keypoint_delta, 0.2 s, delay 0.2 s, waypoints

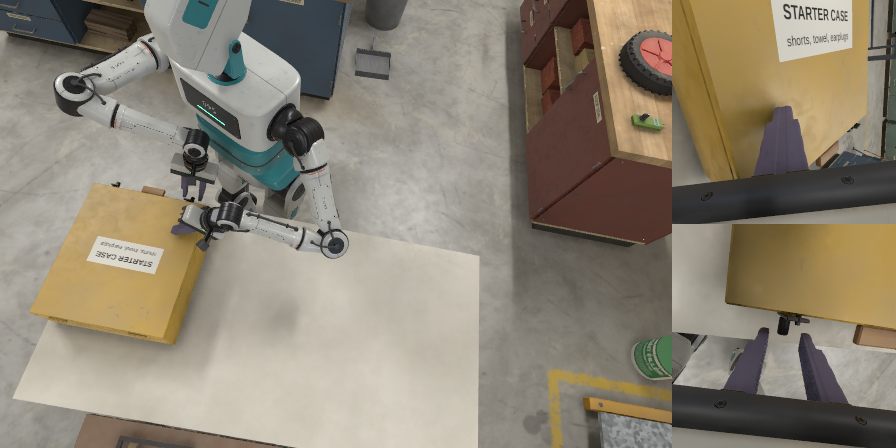R -335 1216 639, -22 97 -11, -97 -20 14, 38. L -358 1183 497, -71 69 11, -68 -72 11, 0. Base. Camera 1330, 10 90 41, 99 -11 0

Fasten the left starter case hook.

R446470517524499500514507502 L499509499502502502502501502 B500500500
